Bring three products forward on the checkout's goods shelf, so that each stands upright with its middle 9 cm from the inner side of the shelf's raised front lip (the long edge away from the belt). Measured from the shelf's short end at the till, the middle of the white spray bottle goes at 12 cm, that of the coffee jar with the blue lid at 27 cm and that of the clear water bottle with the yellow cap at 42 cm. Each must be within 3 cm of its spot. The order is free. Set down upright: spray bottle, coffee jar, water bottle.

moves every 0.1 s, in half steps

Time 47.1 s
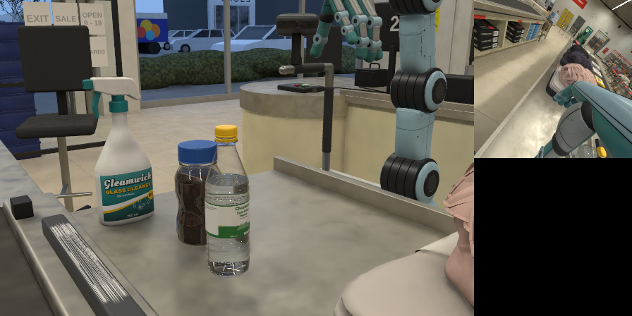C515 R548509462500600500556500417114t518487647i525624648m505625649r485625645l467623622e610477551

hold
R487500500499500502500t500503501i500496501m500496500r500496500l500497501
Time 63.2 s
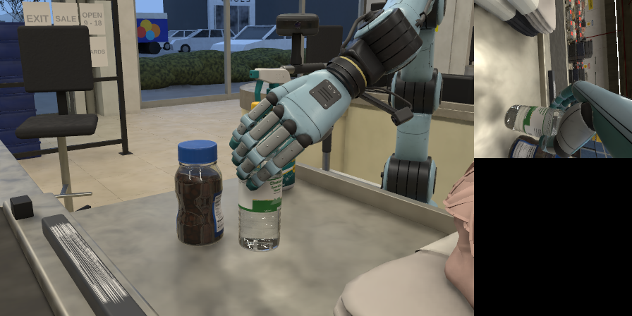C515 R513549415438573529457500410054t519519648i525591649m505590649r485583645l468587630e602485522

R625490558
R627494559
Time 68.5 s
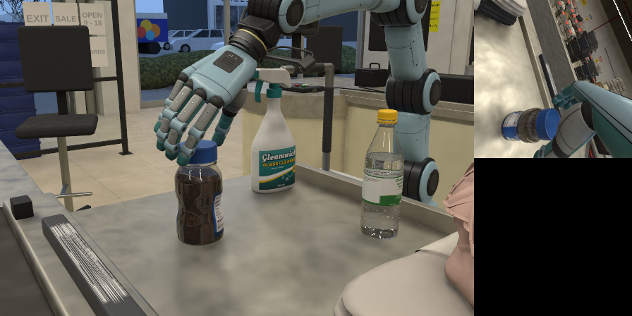C515 R486545435462591519456500410102t518496648i525615650m505617649r485618645l467611628e593483531

R500586500t500503500m500495500r500495500
R500572500t500503500i500496500m500495500r500494500l500496501
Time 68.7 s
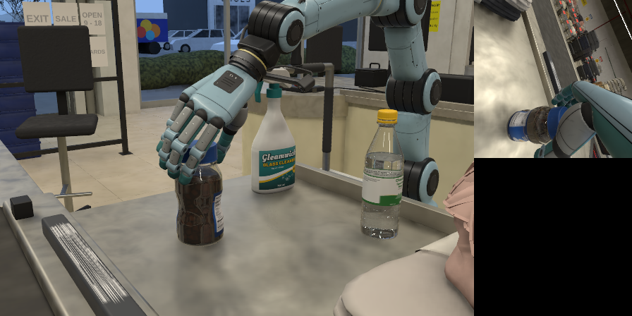C515 R486554435462591519456500410096t518499648i525612650m505613649r485613645l468607630e593484531

R500554500t500503500i500497500m500495500r500494500l500495500
R502530501t500503500i500497500m500495500r500495500l499497500
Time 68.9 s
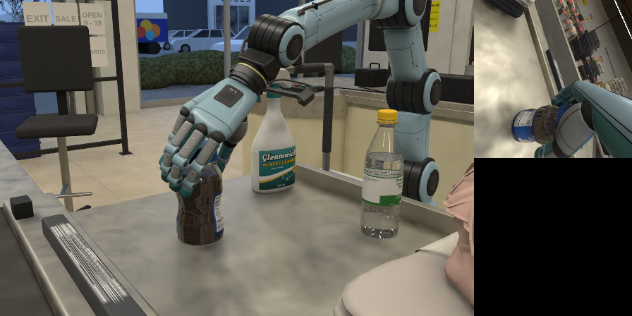C515 R486558435462591519456500410093t518500649i525610650m505611649r485610644l468602631e592485530

Ri500497500m500495500r500495500l499501499
Rt500502500i500497500m500495500r500495500l499504498
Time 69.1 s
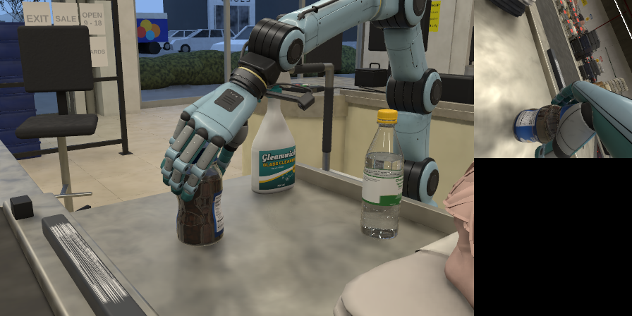C515 R486559435462591519456500410088t518502649i525608650m505607649r485606644l468599632e592485530

R500500500t500502500i500496500m500495500r500495500l499508498
Rt500502500m500495500r500495500
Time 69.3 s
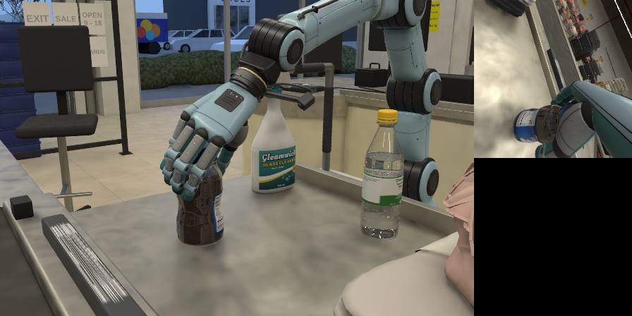C515 R486560435462591519456500410085t518503649i525606650m505604649r485604644l468601631e592485530

Rt500502500i500496500m500495500r500495500
Rt500502500i500497500m500499500r500495500
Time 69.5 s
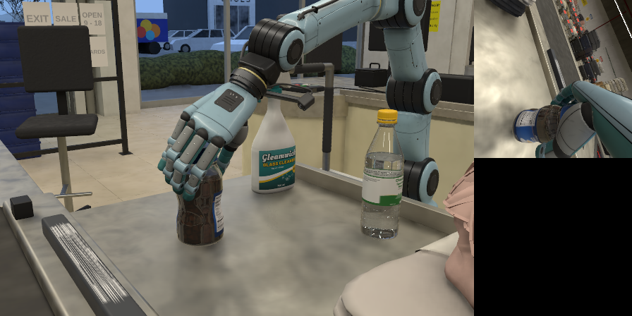C515 R486560435462591519456500410081t518505649i525604649m505602649r485600644l467607630e592485530

Rt500502500i500496500r500495500
Rt500502500i500496500m500501500r500495500
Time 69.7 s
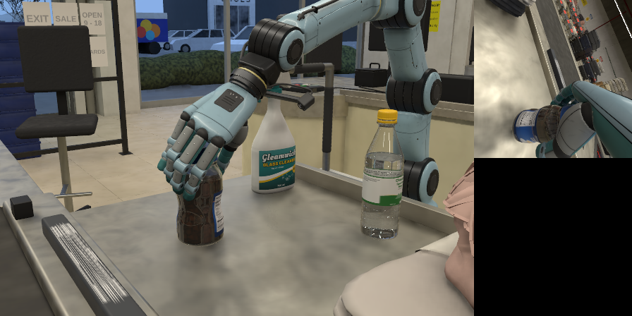C515 R486560435462591519456500410079t518506649i525603649m505603649r485596645l467607630e592485530

Rt500503500i500501500r500495500
Rr500495500
Rt500502500r500495500
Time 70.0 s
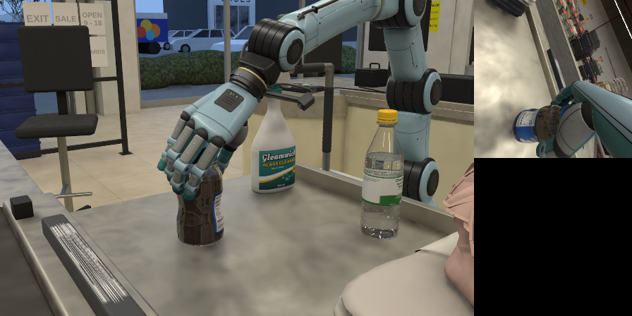C515 R486560435462591519456500410078t518507649i525603649m505603649r485594645l467607630e592485530

Rt500503500i500501500r500501500
Rr500501500
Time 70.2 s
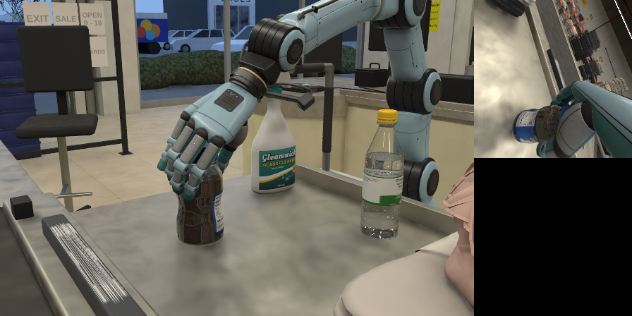C515 R486560435462591519456500410077t518508649i525604649m505603649r485593645l467607630e592485530

hold
Rt500503500i500501500
Rt500509500i500496500m500497500r500505500
Rt501520498i500490500m500494499
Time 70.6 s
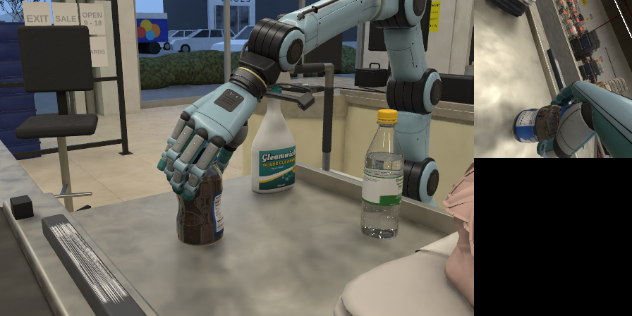C515 R486560435462591519456500410075t518511649i525604650m505603649r485595645l467607630e592485530

Rt502529496i500485500m500491499l500499500
Rr500499500
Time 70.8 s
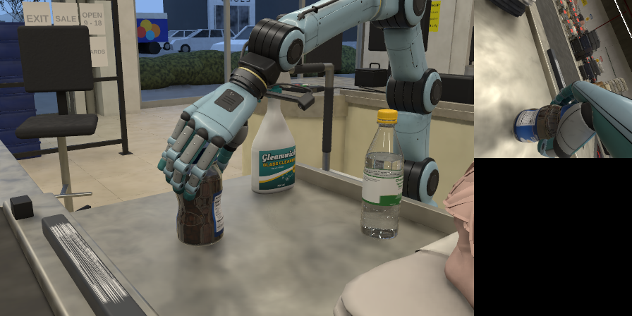C515 R486560435462591519456500410072t518513648i525603650m505602649r485599645l467606630e592485530

Rt501529495i499483498m500488498r501496500
Ri499482498l500498500
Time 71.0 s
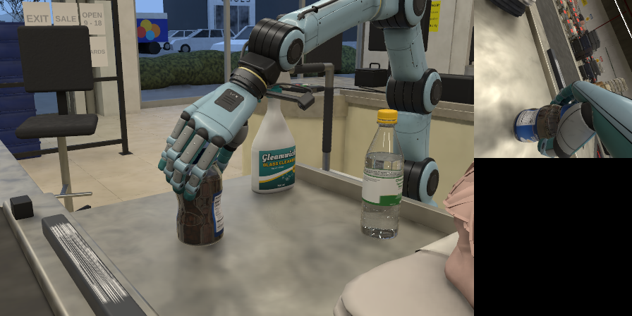C515 R486560435462591519456500410071t518514648i525603650m505603649r485598645l467606630e592485530

Rr500496500
Ri499484499r500496500
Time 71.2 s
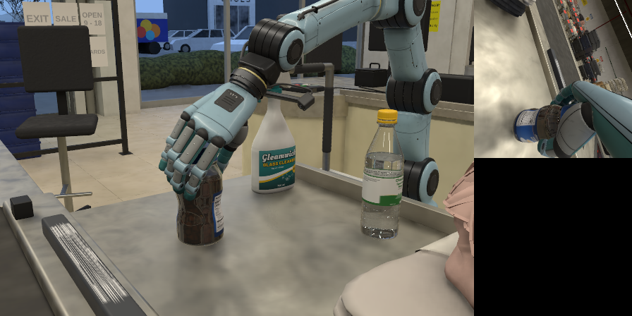C515 R486560435462591519456500410071t518513648i525602649m504602649r485595645l467604630e592485530

R500490500t501530495l500498500
R500480500r500499500
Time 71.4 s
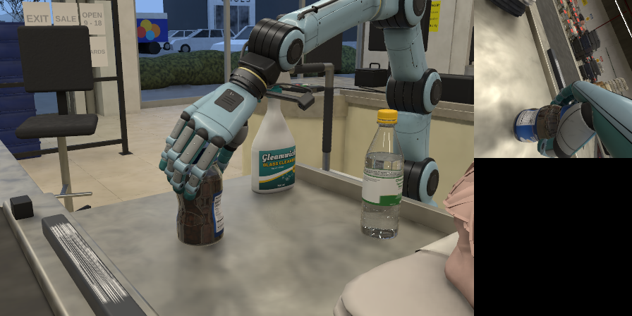C515 R486559435462591519456500410071t519513648i525602649m504602649r485595645l467602630e592485530

R500466500
R500456500l500499500
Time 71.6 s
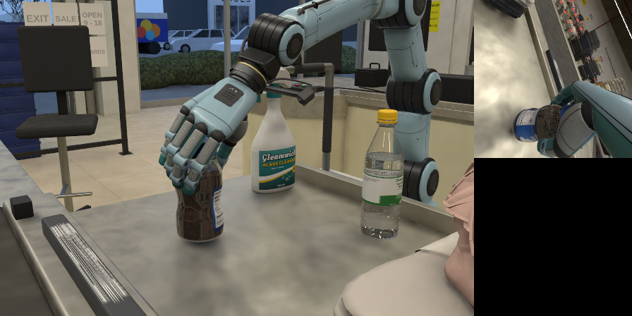C515 R486557435462591519456500410071t519513648i525602649m504602649r485595645l467602630e592485531

R502462501
hold
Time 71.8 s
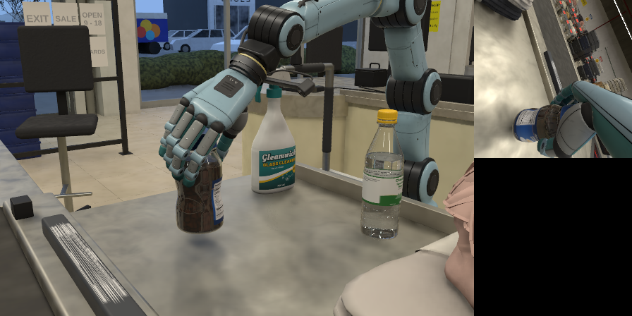C515 R486554435462591518456500410071t519513648i525602649m504602649r485595645l467601630e593484531

Rt499529495i500483499l500499500
hold
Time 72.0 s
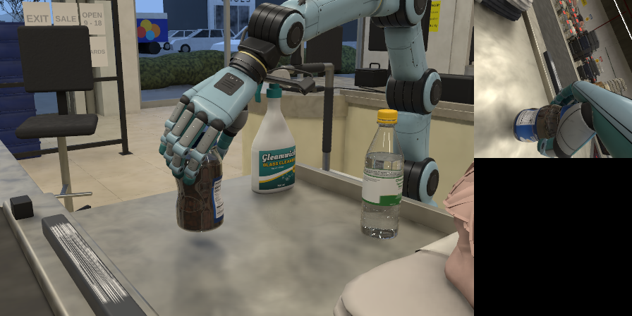C515 R486553435462591519456500410071t519513648i525602649m504602649r485595645l467600630e593484531

hold
R521494511
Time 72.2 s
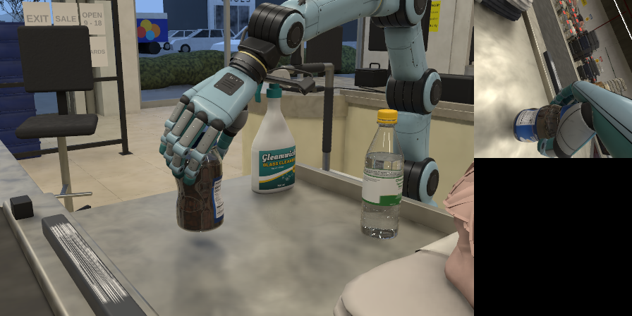C515 R486553435462591519456500410071t519513648i525602649m504602649r485595645l467600630e593484531

R544492525m501489499l500499500
R575488543
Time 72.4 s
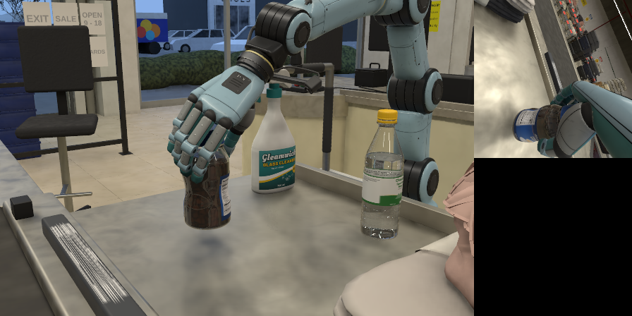C515 R490553438462591518456500410071t519513648i526602649m505602649r485595645l467599630e595483533

R593488555
R607490564
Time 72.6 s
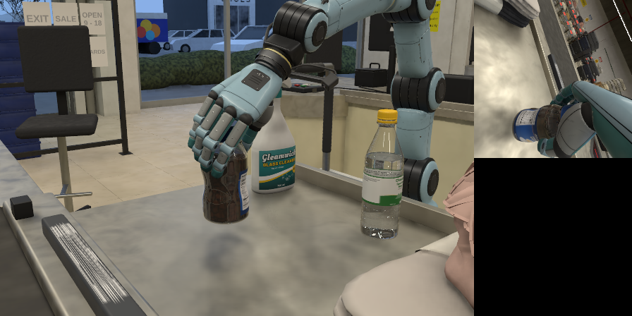C515 R499552443462591518456500410071t519513648i526602649m505602649r485595645l467599630e601481539

R610490566
R612492567
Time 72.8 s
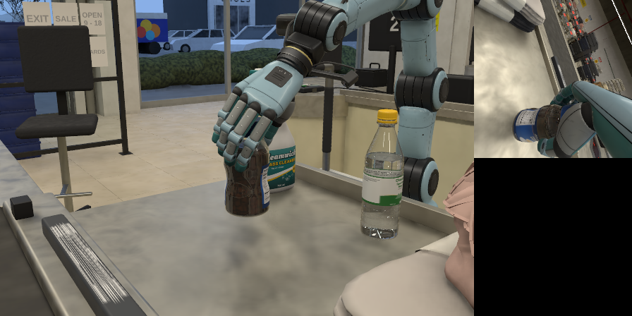C515 R506552447462591518456499410071t519513648i526602649m505602649r485595645l467599630e609480547

R614494568
R614498568
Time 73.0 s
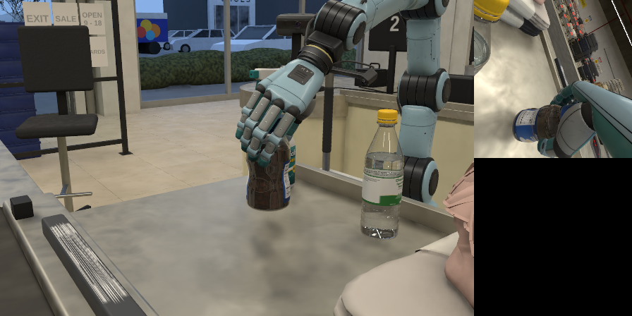C515 R516551453461590518456499410071t519513648i526602649m505602649r485595645l467599630e616479555

R614502568
R610508566
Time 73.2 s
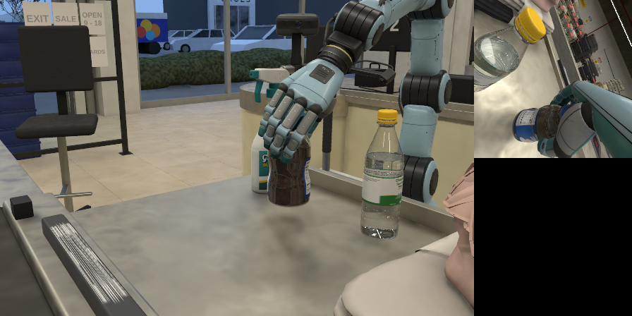C515 R526552459461590518456499410071t519513648i526602649m505602649r485595645l467599630e623479563

R605516563
R584526550
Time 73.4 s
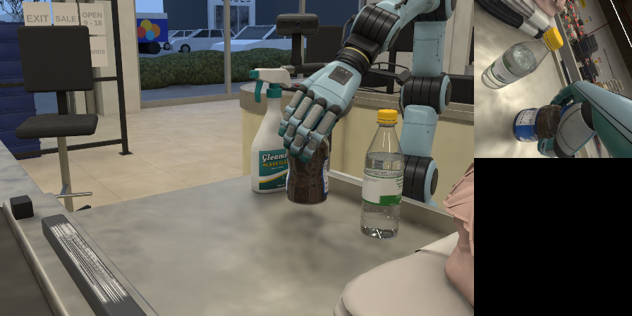C515 R538553466461590518456499410071t519513648i526602649m505602650r485595645l467599630e628481572

R560534536
R531534518
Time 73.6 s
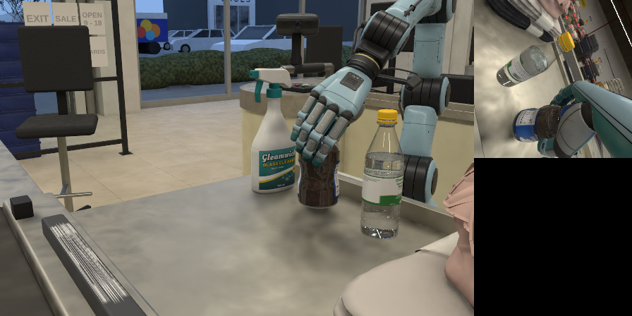C515 R543557469462590518456499410071t519513648i526602649m505602650r485595645l467599630e631482577

R514526507
hold
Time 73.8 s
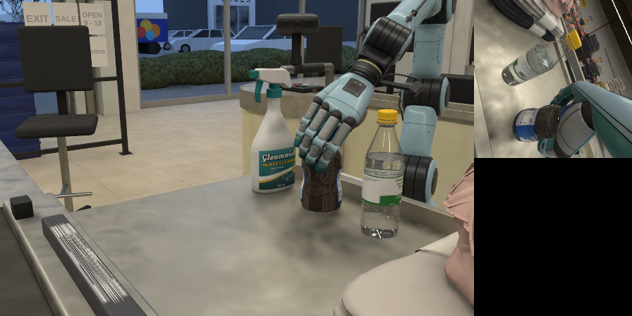C515 R543559469462591518456500410071t519513648i526602649m505602650r485595645l467599630e631482578

hold
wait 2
R500500500t499515499i499491500m500494499
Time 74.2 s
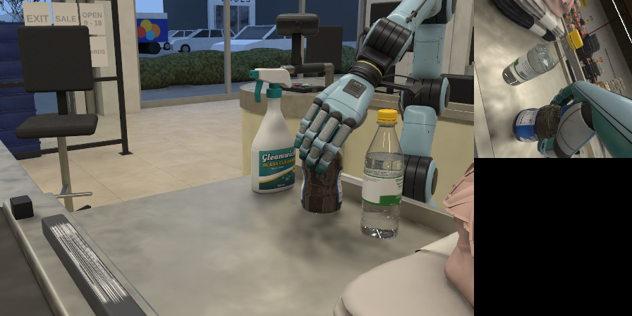C515 R544559469462591518456500410071t519513648i526602649m505602649r485595645l467599630e631482578

Rt501500500i500499500m500499500r500499500
Rt500499500i500501500m500501500r500501500l500501500
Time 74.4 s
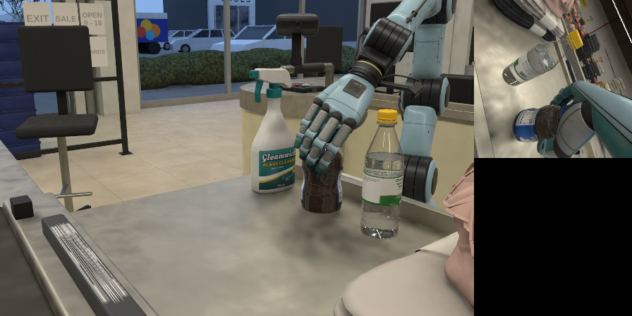C515 R544559469462591518456500410073t519511648i526603649m505602650r485595645l467599630e631482578

hold
Rt499500500i500501500m500501500r500502500l500502500
Ri500501500m500501500r500502500l500502500
Rt499496500i500505500m500505500r500506500l500505500
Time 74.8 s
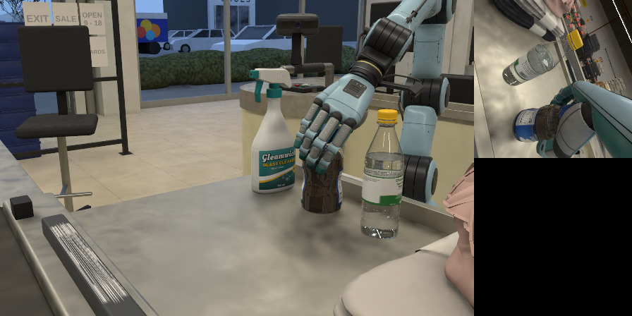C515 R544559469462591518456500410076t519511648i526604649m505604650r485597645l467601630e631482578

Rt499489500i499509500m500508500r500512500l500509498
R500490500t499487500i499510500m500510500r500515500l500510497
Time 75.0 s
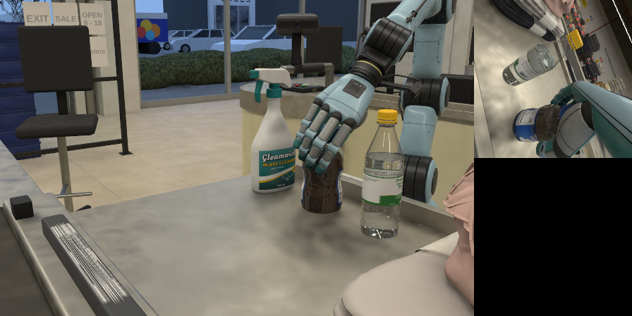C515 R544559469462591519456500410085t519506648i526609649m505608650r485602645l467606630e631482578

R500468500t499488500i499510500m500510500r500514500l500511496
R500438500t500491500i500505501m500510500r500512500l500510496
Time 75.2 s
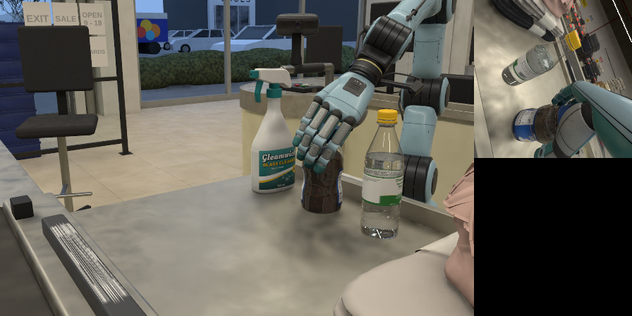C515 R544558469462591519456500410101t518497648i525616649m505615650r485613645l467613627e631482578

R500410500t500491499i500508499m500510499r500511499l500508496
R501392503t500493499r500509499l500506497
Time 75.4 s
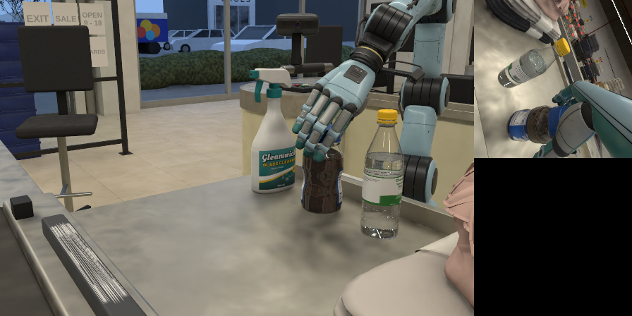C515 R544551469462591518456500410112t518491648i525620650m505621649r485620645l467619625e632482579

R506382505
R519386515m500501500
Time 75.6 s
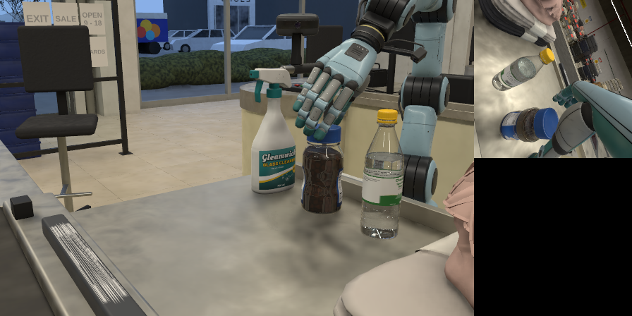C515 R544543469462591518456500410114t518488647i525624649m505624649r485624644l467620624e633482580

R543404529
R559430539
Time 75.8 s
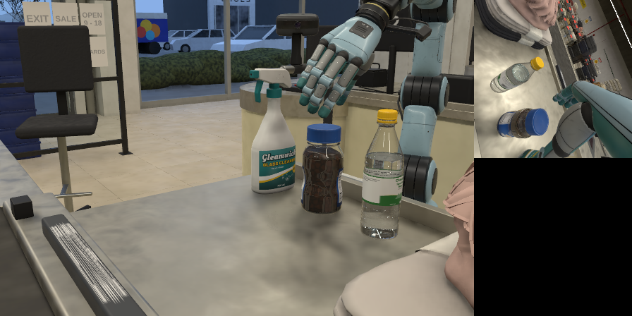C515 R547531471462591518456500410114t518488647i525624648m505625649r485625644l466623623e634482583

R562456541
R546476533
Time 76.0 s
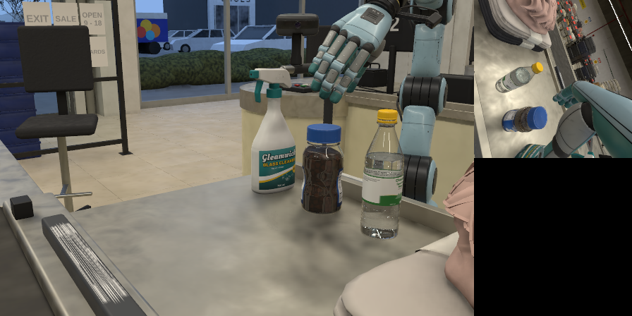C515 R552526475462591518456500410114t518487647i525624648m505625649r485625644l466623623e636483589

R528490519
R510498507
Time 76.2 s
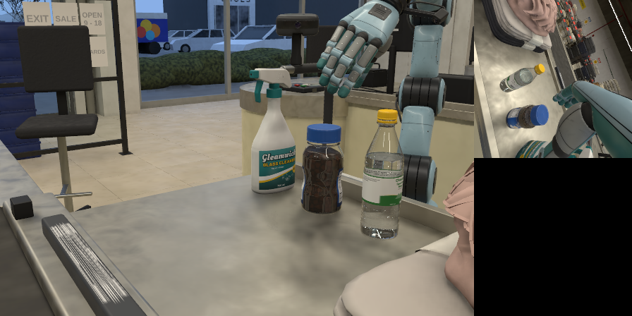C515 R556525477462591518456499410114t518487647i525624648m505625649r485625644l466623623e636484592

hold
hold
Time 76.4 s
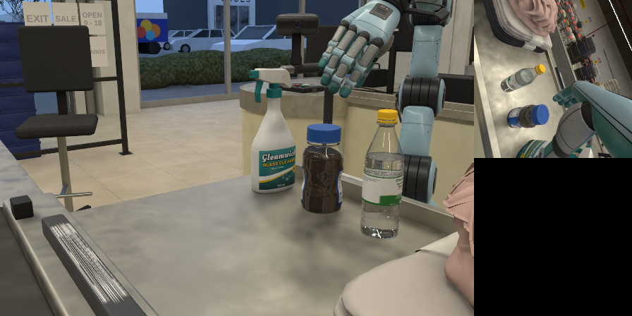C515 R556525477462591518456500410114t518487647i525624648m505625649r485625644l466623623e636484592

hold
hold
